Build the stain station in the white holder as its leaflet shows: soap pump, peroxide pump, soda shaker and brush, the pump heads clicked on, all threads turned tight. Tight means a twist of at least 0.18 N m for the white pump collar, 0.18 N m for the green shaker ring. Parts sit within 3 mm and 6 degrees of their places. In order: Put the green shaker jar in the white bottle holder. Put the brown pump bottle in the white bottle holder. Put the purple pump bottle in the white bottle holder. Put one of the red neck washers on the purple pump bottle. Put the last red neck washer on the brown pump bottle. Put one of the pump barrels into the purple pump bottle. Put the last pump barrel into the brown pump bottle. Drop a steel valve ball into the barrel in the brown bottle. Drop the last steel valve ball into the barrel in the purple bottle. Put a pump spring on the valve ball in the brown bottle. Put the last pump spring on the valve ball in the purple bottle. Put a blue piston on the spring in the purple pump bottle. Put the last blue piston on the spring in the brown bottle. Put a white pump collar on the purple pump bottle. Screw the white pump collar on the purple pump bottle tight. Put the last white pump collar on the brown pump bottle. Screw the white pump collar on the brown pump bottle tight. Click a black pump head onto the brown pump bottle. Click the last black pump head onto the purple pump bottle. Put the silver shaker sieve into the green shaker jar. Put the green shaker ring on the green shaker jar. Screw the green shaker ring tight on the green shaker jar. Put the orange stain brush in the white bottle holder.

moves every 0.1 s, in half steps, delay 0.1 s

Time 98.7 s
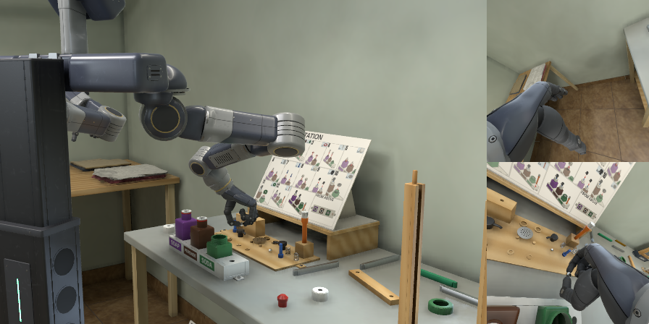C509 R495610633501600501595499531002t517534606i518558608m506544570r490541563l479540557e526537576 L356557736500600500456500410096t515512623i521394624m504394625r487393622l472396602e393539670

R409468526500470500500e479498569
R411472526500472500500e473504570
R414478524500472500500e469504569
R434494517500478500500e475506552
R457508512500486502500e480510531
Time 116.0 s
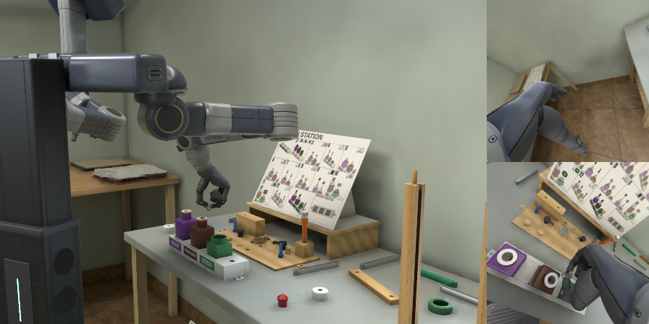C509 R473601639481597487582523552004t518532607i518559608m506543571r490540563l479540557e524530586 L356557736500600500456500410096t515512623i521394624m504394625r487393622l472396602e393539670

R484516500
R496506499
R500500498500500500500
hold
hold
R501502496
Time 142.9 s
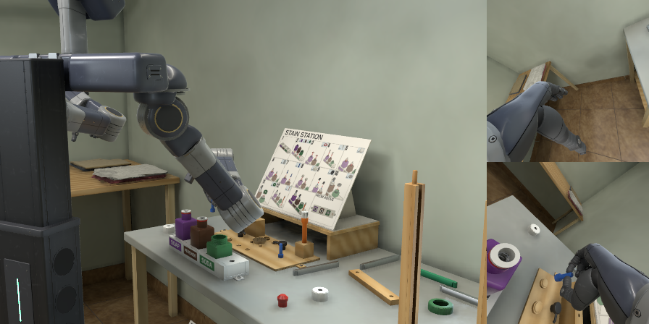C509 R474606681515594530455480587000t517535606i519556608m506543569r490541561l479540556e498584571 L356557736500600500456500410096t515512623i521394624m504394625r487393622l472396602e393539670

R434454426507500505500e466528456
R436466430507500505500
R452494446504500503500
R471518468502500502500
R486520486
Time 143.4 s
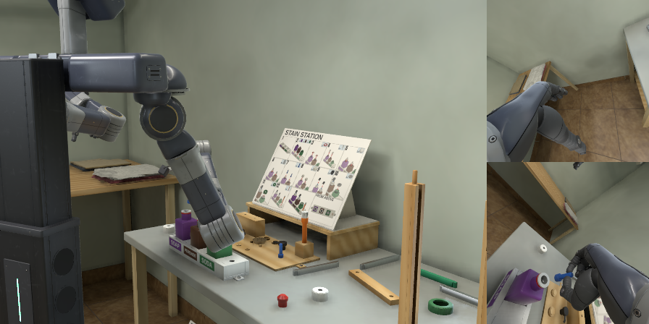C509 R458597662512592536456472586000t517535606i519556608m506543569r490541561l479540556e483594556 L356557736500600500456500410096t515512623i521394624m504394625r487393622l472396602e393539670

hold
hold
hold
R499502496503498504500
R499502496505498505500
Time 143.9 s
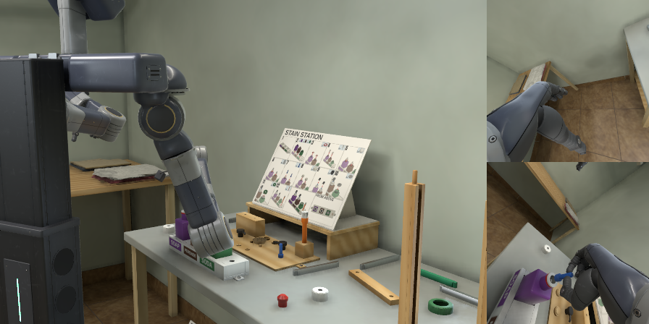C509 R457599662511593536456472585000t517535606i519556608m506543569r490541561l479540556e482594555 L356557736500600500456500410096t515512623i521394624m504394625r487393622l472396602e393539670

R499504496504500503500
R499508496
R500510498
R500508498
R501504496
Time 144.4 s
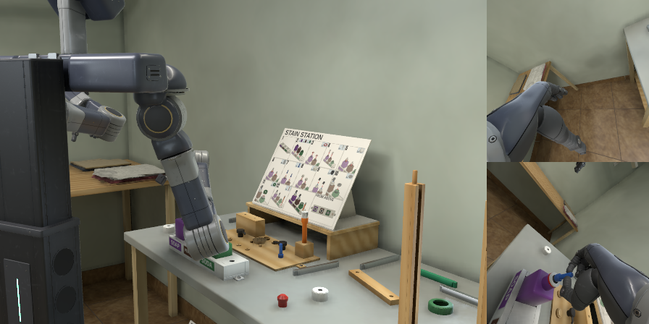C509 R457601661509592539457469584000t517535606i519556608m506543569r490541561l479540556e479595552 L356557736500600500456500410096t515512623i521394624m504394625r487393622l472396602e393539670

R503504494498500500500
R499506496489500495500
R496508503481500491500
R495510507474500487500
R495508509476500487500
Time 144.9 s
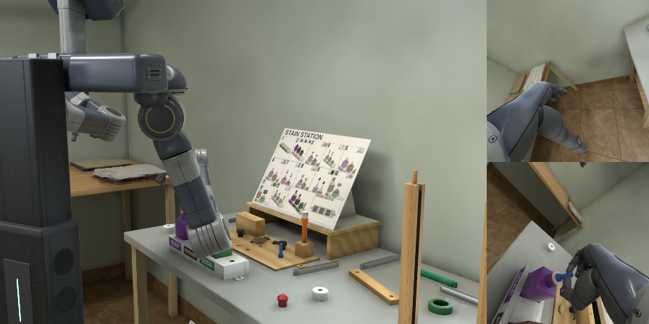C509 R457603661512594531456477587000t517535606i519556608m506543569r490541561l479540556e482594557 L356557736500600500456500410096t515512623i521394624m504394625r487393622l472396602e393539670

R497504506487500492500
hold
hold
R499498494500500500500
hold
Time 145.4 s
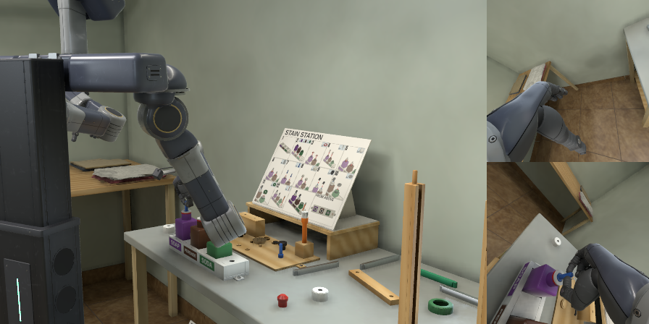C509 R456604662518596521455490588000t517535606i519556608m506543569r490541561l479540556e488591566 L356557736500600500456500410096t515512623i521394624m504394625r487393622l472396602e393539670

Rt500501500i500499500
R500500500500498500500t500500499i500499500
Rt500498500i500502500
R499500496500500500500t500497500i500503499
R501486496500502500500t500495501i499504499
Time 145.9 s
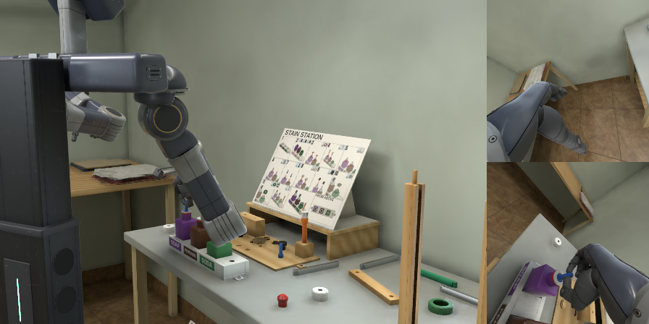C509 R456604662518596520454490588002t517534606i519557608m506543569r490541561l479540556e489591566 L356557736500600500456500410096t515512623i521394624m504394625r487393622l472396602e393539670

R503464496t500495501i499507500m500500501r500500501l500500501
R523458491501510504500t500497500m500500502r500500502l500500502
R556470478499522508500t500499500m500501503l500499503
R579492469500532512500m500500504r500500502
R588514466500534512500m500500502r500500502
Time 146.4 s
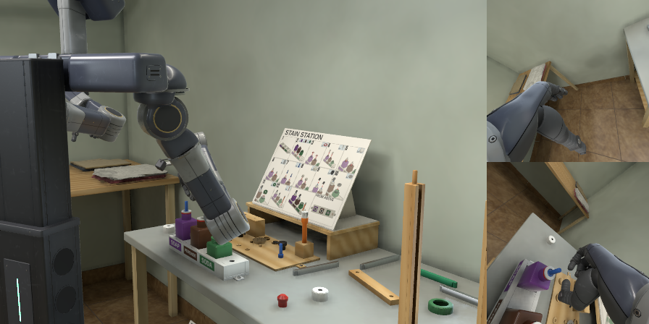C509 R464597660516597518465489593011t517528606i518565608m506544571r490541563l478539558e489591563 L356557736500600500456500410096t515512623i521394624m504394625r487393622l472396602e393539670

R590528466498536512500m500500502r500500502l501500501
R588536466497536510500m500500502e452518456
R588538466497536510500
R588538466497536510500
R588538466495536509500
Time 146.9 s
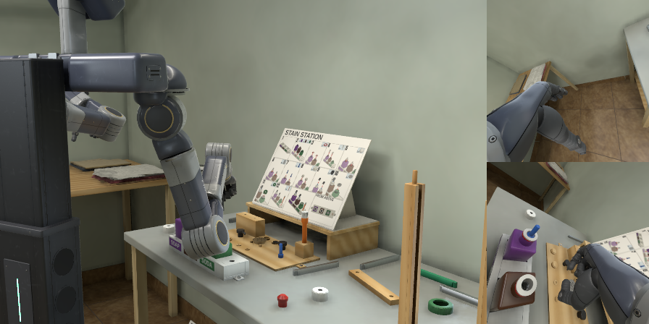C509 R486605652510599513496488599010t517529606i518565608m506543574r490541565l479539559e477596553 L356557736500600500456500410096t515512623i521394624m504394625r487393622l472396602e393539670

R588536466495536509500
R590536468495536509500
R590536468495536509500e511496492
R588536466495536507500e519494493
R588538466495536507500
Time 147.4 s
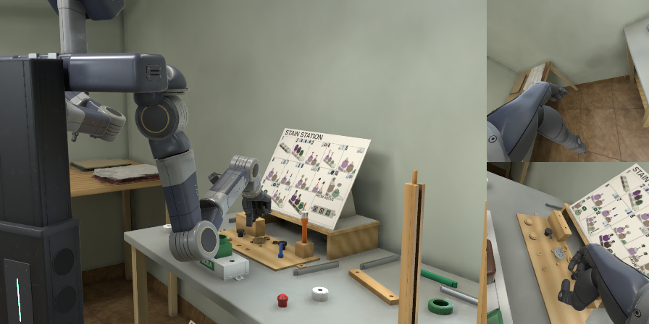C509 R511615643504600506530493595010t517529606i518565608m506543574r490541565l479539559e473597550 L356557736500600500456500410096t515512623i521394624m504394625r487393622l472396602e393539670

R579534469495532505500
R561524476494526503500
R538514485496516503500
R515506492
R502500498500502500500
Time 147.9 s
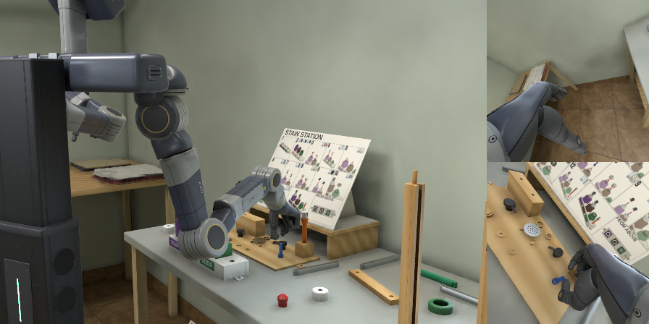C509 R530623636500600500555500584010t517529606i518565608m506543574r490541565l479539559e478595550 L356557736500600500456500410096t515512623i521394624m504394625r487393622l472396602e393539670

hold
hold
R500516498
R500532498
R498534498
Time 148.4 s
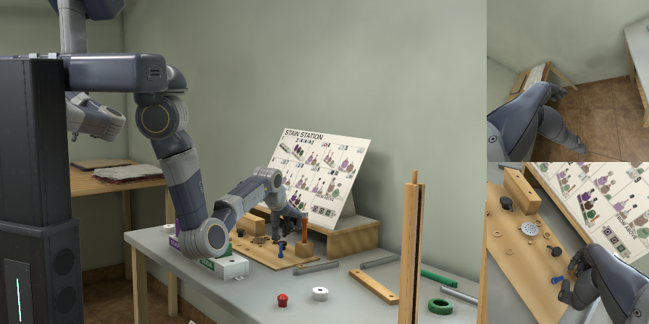C509 R530626636500600500555500583010t517529606i518565608m506543574r490541565l479539559e476596550 L356557736500600500456500410096t515512623i521394624m504394625r487393622l472396602e393539670

R498528498
R500516498
hold
hold
hold
R497500496t500505500i500495500
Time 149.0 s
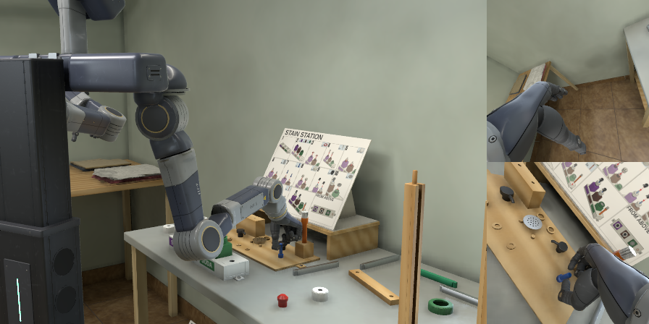C509 R530631636500600500555500584010t517529606i518565608m506543574r490541565l479539559e474596550 L356557736500600500456500410096t515512623i521394624m504394625r487393622l472396602e393539670

R497502496
R500502498i501495500
Rt500502500i501495500
Ri501495500
Rt500502500i500495500
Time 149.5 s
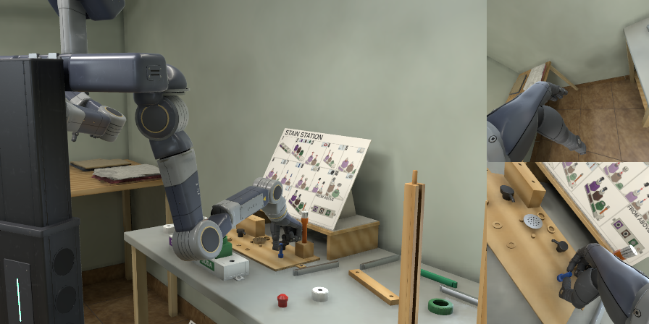C509 R530631636500600500555500584002t517534606i519558608m506543574r490541565l479539559e474596550 L356557736500600500456500410096t515512623i521394624m504394625r487393622l472396602e393539670

Rt500503500i500495500
Rt500501499i500498499m500500499
Ri500498498m500500497r500500498l500500498
Rr500500497
Rt501503499i501497499m500500497l500500497
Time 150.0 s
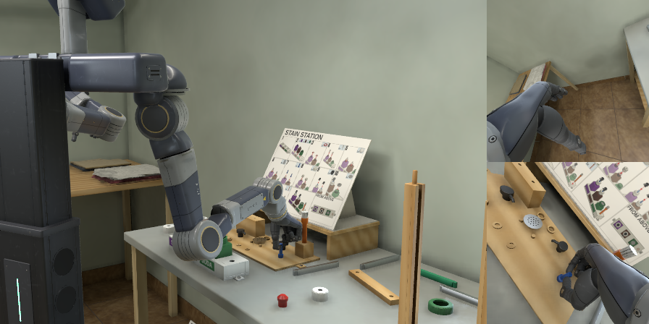C509 R530631636500600500555500583001t517534606i519556608m506543572r490541564l479539558e474596550 L356557736500600500456500410096t515512623i521394624m504394625r487393622l472396602e393539670

R498496498m500500497r500500497
R490476497500496500500
R480454499502492500500e511496494
R456442502506480501500i500497498m500500499l500501499
R430440503508470501500
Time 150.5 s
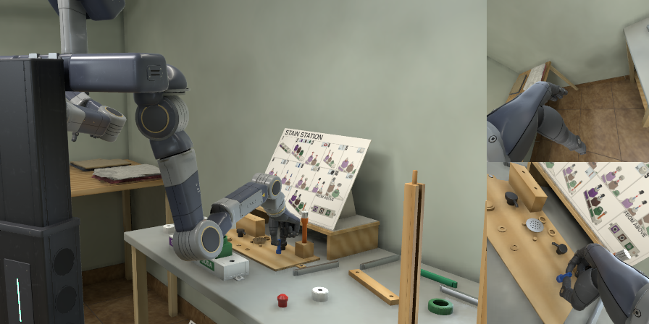C509 R527625636500600501551499586000t518534606i519555609m506543569r490541561l479539556e474596549 L356557736500600500456500410096t515512623i521394624m504394625r487393622l472396602e393539670

R418442503508464501500
R418446503508462501500
R418452503508462501500
R418452503508464501500e490502497
R418452503510464501500e496500497
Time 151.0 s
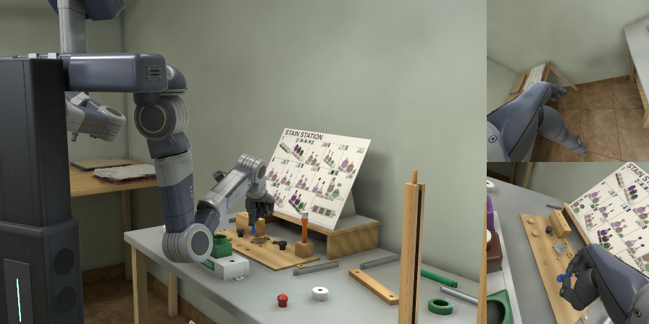C509 R507611637498600508523493597000t518534607i519555608m506543569r490541561l479540555e468598549 L356557736500600500456500410096t515512623i521394624m504394625r487393622l472396602e393539670

R418454503510462501500e498500500
R418454503510462499500e502500502
R418456503510464499500e508498501
R418466503510464499500
R422478502510466499500
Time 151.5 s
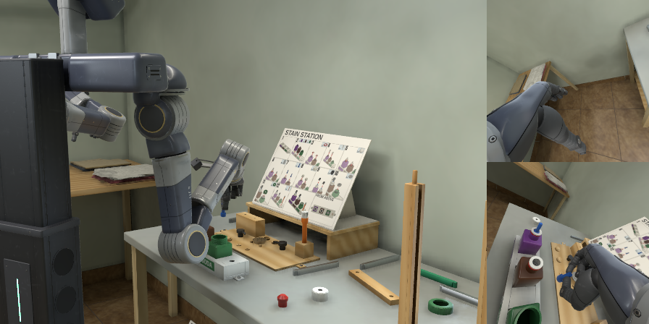C509 R484599639495599516488483598000t518534607i519555608m506543569r490541561l479540555e466598549 L356557736500600500456500410096t515512623i521394624m504394625r487393622l472396602e393539670

R440502502508474499500
R462522499506484499500
R482518498502492500500
R494506499
hold
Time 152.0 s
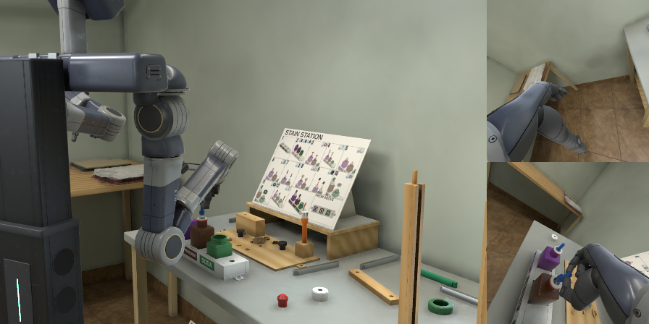C509 R470599640493598521468478592000t518534607i519555608m506543569r490541561l479540555e452599554 L356557736500600500456500410096t515512623i521394624m504394625r487393622l472396602e393539670

hold
hold
hold
hold
R499500496
hold
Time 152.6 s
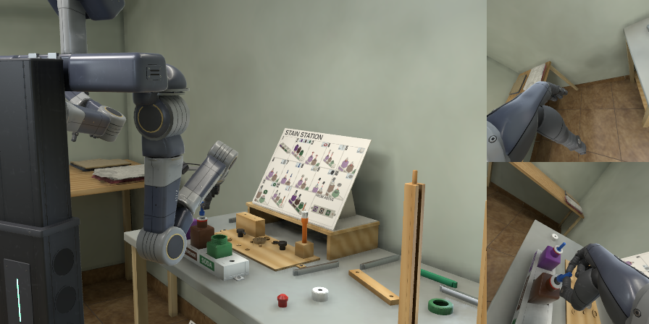C509 R470599640493598520468478592000t518534607i519555608m506543569r490541561l479540555e452599554 L356557736500600500456500410096t515512623i521394624m504394625r487393622l472396602e393539670

R499500496
hold
hold
R500504498502500500500
R500510498
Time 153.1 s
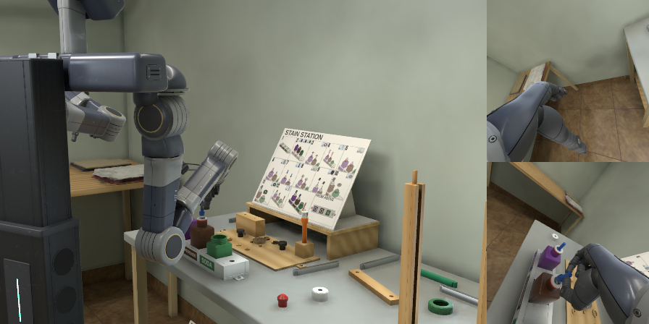C509 R470599640493598521468478592000t518534607i519555608m506543569r490541561l479540555e450599555 L356557736500600500456500410096t515512623i521394624m504394625r487393622l472396602e393539670

R498510498502500502500
R499508496
R501506494
R501504494498500498500
R500504498489500495500
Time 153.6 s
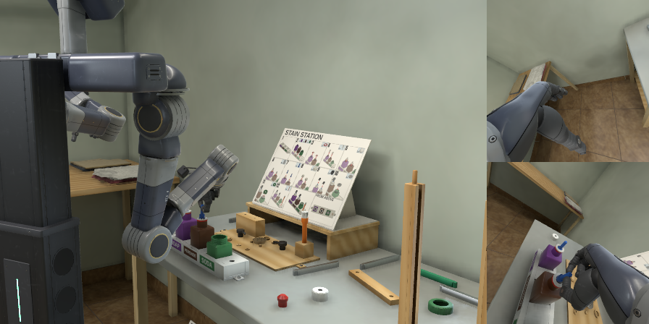C509 R471602640492597522468477592000t518534607i519555608m506543569r490541561l479540555e443598557 L356557736500600500456500410096t515512623i521394624m504394625r487393622l472396602e393539670

R498506500481500494500e642502447
R496512503475500493500
R497512508475500491500
R499506508483500494500
hold
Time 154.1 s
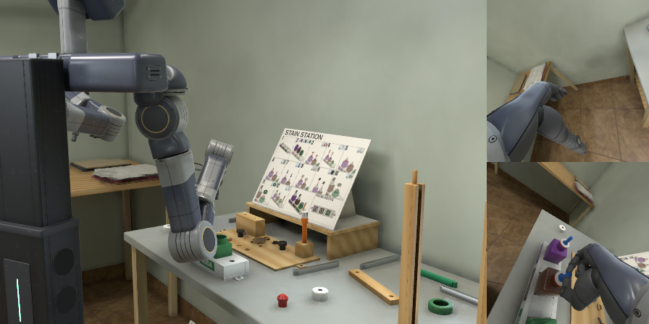C509 R470604641499600502467497594000t518534607i519555608m506543569r490541561l479540555e478595552 L356557736500600500456500410096t515512623i521394624m504394625r487393622l472396602e393539670

hold
hold
Rt499502499
R500500498500498500500t500501500i500499500
Rt500499500i500501500
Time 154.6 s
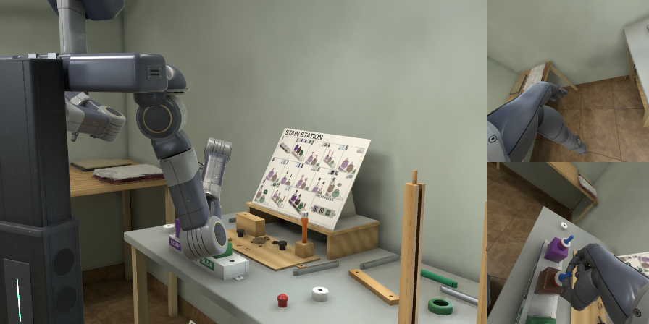C509 R470604641499600501467498594000t517534606i519555608m506543569r490541561l479540555e478595552 L356557736500600500456500410096t515512623i521394624m504394625r487393622l472396602e393539670

R500498498500502500500t501498500i500502500
R500482498t501496500i500503499
R497466496t500495501i499504499
R499462496t500495501i499508500m500500502r500500502l500500501
R500464498t500498499l500499502
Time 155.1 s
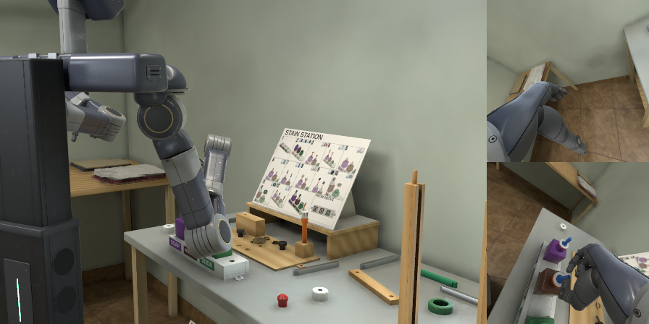C509 R470600641499600501468499595007t518529607i518559608m506543569r490541561l479540555e483593554 L356557736500600500456500410096t515512623i521394624m504394625r487393622l472396602e393539670

R500476498t500500499m500500504r500500503l501499503
Rm500500504
Rr500500502l500500502
R500500498r500500502
Rl500500501
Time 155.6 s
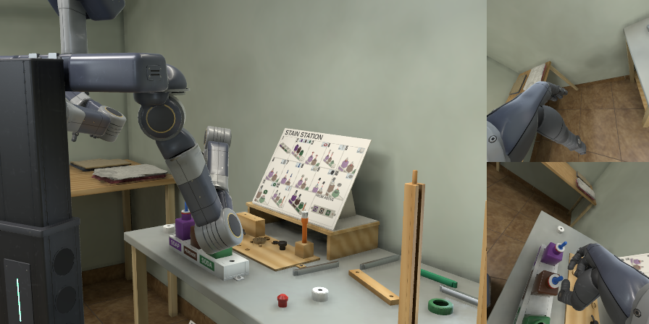C509 R470596641499600501468499595011t518528606i518565608m506543574r490541565l478539559e486592556 L356557736500600500456500410096t515512623i521394624m504394625r487393622l472396602e393539670

hold
hold
R502500500
hold
R500500498
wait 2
Rt500500501i500501502m500500501
Rt500494509i499509511m499501512
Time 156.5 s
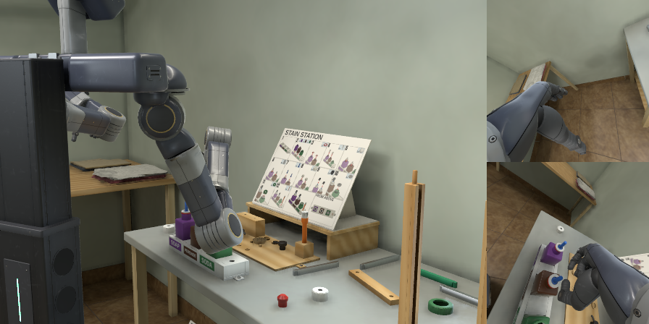C509 R470596641499600501468499595011t518528607i518566609m506543574r490541566l479539559e486592556 L356557736500600500456500410096t515512623i521394624m504394625r487393622l472396602e393539670

Rt501479517i501524517m498510532
Rt500469516i503532513m499538547
Rt498467508i506529505m501560538
Ri506516500m502547519
Rt497490498i504507499m502529502
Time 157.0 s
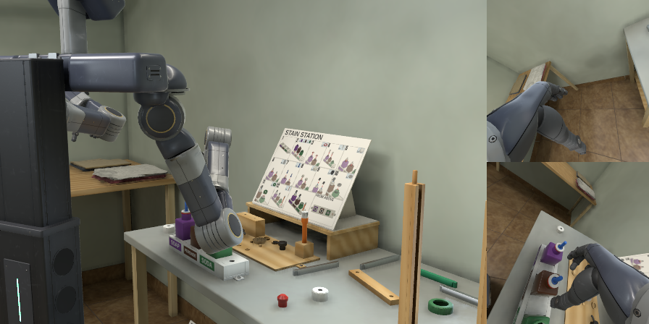C509 R470596641499600501468499595086t517494625i521602625m505588626r490541566l479539559e486592556 L356557736500600500456500410096t515512623i521394624m504394625r487393622l472396602e393539670

Rm500511499
hold
Rt500499500
hold
hold
R509482489500496498500t500512501i500492501m500492500
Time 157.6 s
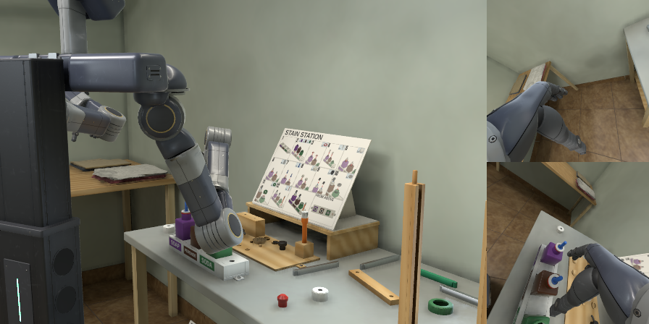C509 R470596641499600501468499595096t515488623i524605624m506606625r490541566l479539559e486592556 L356557736500600500456500410096t515512623i521394624m504394625r487393622l472396602e393539670

R521468475500492498500i500488501m500488500
R544480454500484500500t500514501i500487500m500488500
R566502435500478500500i500489500m500488500e495498450
R573520428500476500500t500508501i500489500m500488500
R573530428500476500500t500501499i500495500m500490500
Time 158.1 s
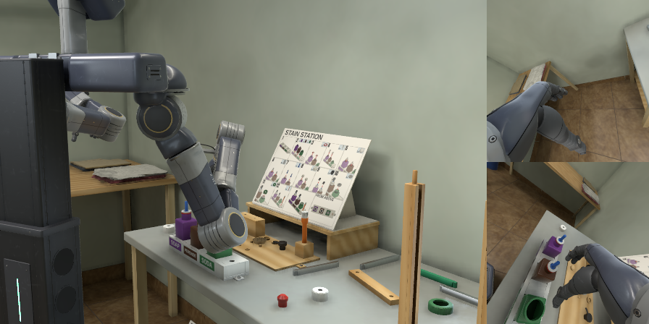C509 R482593630500600501455499589071t515504627i524589625m506590625r490541566l479539559e487591548 L356557736500600500456500410096t515512623i521394624m504394625r487393622l472396602e393539670

R571536428500476500500t500501498i500496500m500495500
R571538430498474500500t500505499i500498500m500498500
R571538430498474500500t500501500i500497500m500498500r500500499
R573536430500474498500t500501500i500499500m500499500r500500501e516484468
R571536428500476498500t500501500e522480467
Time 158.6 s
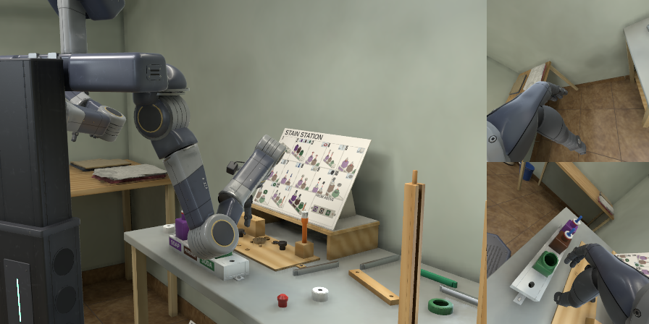C509 R502603611499600501436498577060t515508625i524582625m506582625r490541565l479539559e485590538 L356557736500600500456500410096t515512623i521394624m504394625r487393622l472396602e393539670

R571536428498476498500t500505500i500498500m500498500r500500499l500500499
R571536430500476498500t500504500i500500499m501500500r499500500l500500501
R571536430500474498500i500498500m500498500r500500499l501500500
R571536430500474498500i500501500m500501500r500500501l500500501
R571536430500476498500
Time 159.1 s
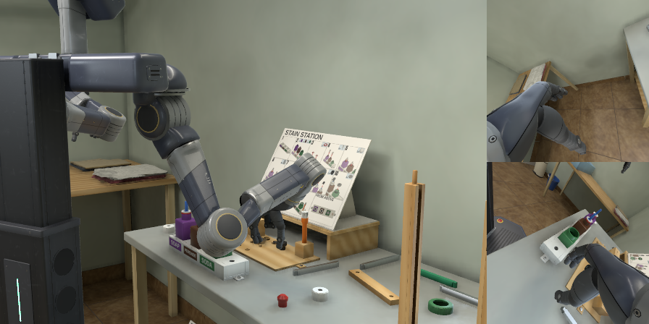C509 R520612594500600501421499562055t515511625i524581625m506581625r490541566l479539559e490585532 L356557736500600500456500410096t515512623i521394624m504394625r487393622l472396602e393539670

R569536430498476498500
R569534430498474498500e549456487
R569534430500474498500e549454491
R568534432500476498500e549456502
R555528444500482498500
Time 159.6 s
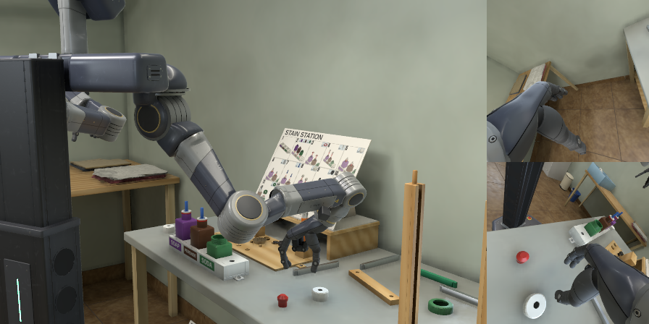C509 R541623574500600501408499540055t515511625i524582625m506582625r490541566l478539560e504572529 L356557736500600500456500410096t515512623i521394624m504394625r487393622l472396602e393539670

R539520460500486498500
R519510479
hold
hold
hold
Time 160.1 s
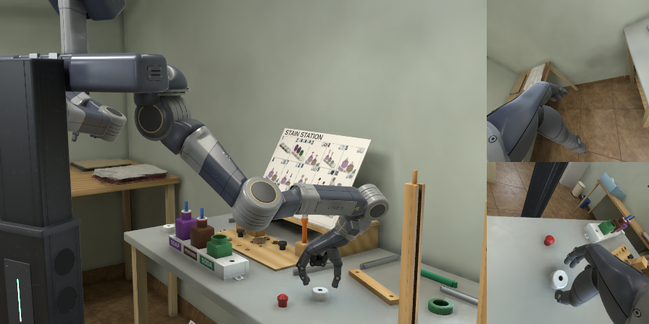C509 R549627567500600501405500532055t515511625i524582625m506582625r490541566l478539560e508569530 L356557736500600500456500410096t515512623i521394624m504394625r487393622l472396602e393539670

R498498498500500500500
hold
R498506500
R498522500
R496532499
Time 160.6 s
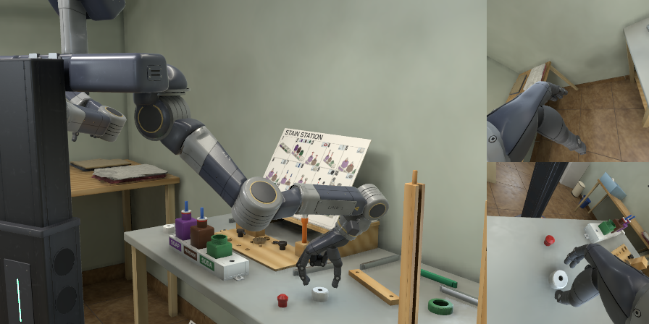C509 R549628567500600501405500532055t515511625i524582625m506582625r490541566l478539560e508569531 L356557736500600500456500410096t515512623i521394624m504394625r487393622l472396602e393539670

R498530498
R498520498
R498508500
hold
hold
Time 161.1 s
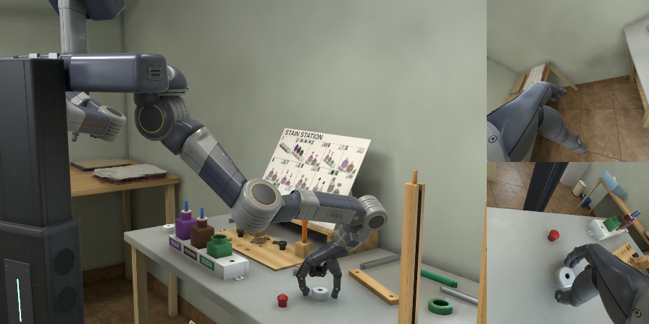C509 R549634567500600500405500532055t515511625i524582625m506582625r490541566l478539560e508570532 L356557736500600500456500410096t515512623i521394624m504394625r487393622l472396602e393539670

hold
hold
R496498499
R496498501
hold
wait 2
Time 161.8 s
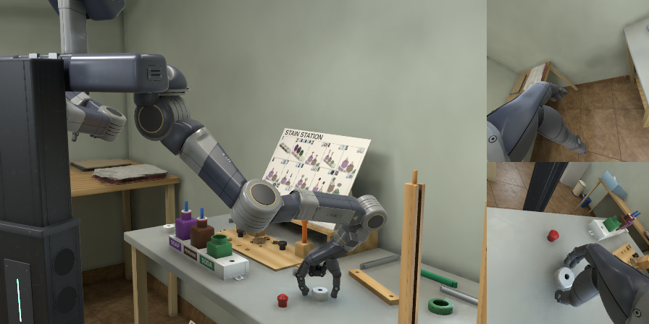C509 R549634567500600500405500532055t515511625i524582625m506582625r490541566l478539560e508571532 L356557736500600500456500410096t515512623i521394624m504394625r487393622l472396602e393539670

R498500498t500504500i500495500m500495500
hold
R498500498t500505500i500495500m500495500
Rt500504500i500495500m500495500
Rt500504500i500495500m500495500
Rt500504500i500495500m500495500
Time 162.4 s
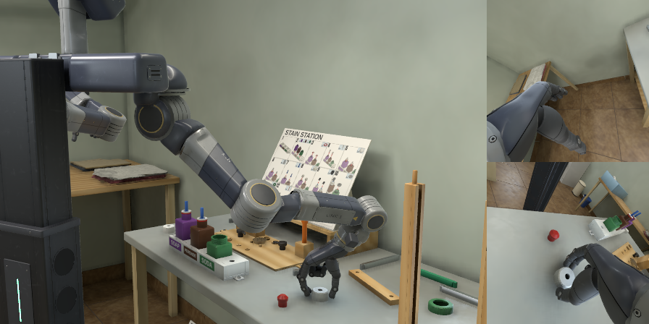C509 R549634567500600500405500532043t515517625i524575625m506575625r490541566l478539560e507571532 L356557736500600500456500410096t515512623i521394624m504394625r487393622l472396602e393539670

Rt500505500i500495500m500495500
Rt500505500i500495500m500495500
Rt500501500i500499500m500498500
R498496500t500507499i500498500m500498499r500500499l501500499
R493478505500496500500t501515497i499495499m500495498r500500497l501500497
R483458512500492500500t501520495i499492498m500492497
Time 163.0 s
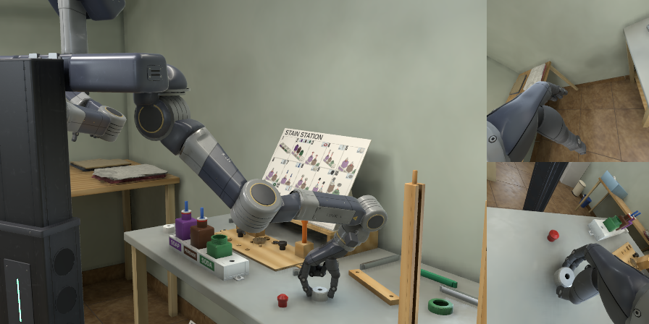C509 R548634567500600500405500532036t515520625i524571626m506571626r490541566l479539559e508571532 L356557736500600500456500410096t515512623i521394624m504394625r487393622l472396602e393539670

R464450533500484500500t501518496r500500497l501500497e498494486
R445450554500474500500t501518496i499489498m500490497r500500497l501500497e506482485
R434452565500468500500t501516496i499490498e517472488
R431458570500468500500t501518496i499489498r500500497l500500498e528464496
R429462570500468502500r500500497l500500498e537456507
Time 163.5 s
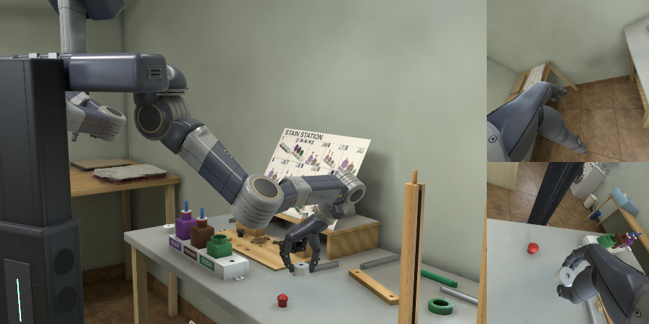C509 R534620581501600500400501508033t515521625i524570626m506570625r490540561l479539555e510565528 L356557736500600500456500410096t515512623i521394624m504394625r487393622l472396602e393539670

R429462570500466502500l500500498e545444518
R429462570500466502500r500501497l500501498e549438532
R429462570502466500500e551434548
R429462570502466500500e544446559
R429462570500466502500r499501499l500501499e534468574
